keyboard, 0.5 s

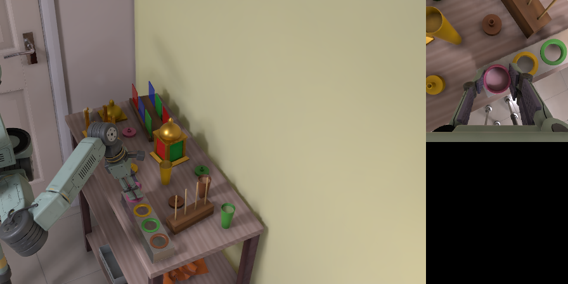R -159 1201 1173, 37 93 2, 6 0 -100, 44. Base. Camera 1288, 5 64 76, 100 -8 0

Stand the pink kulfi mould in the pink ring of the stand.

> r16 z16
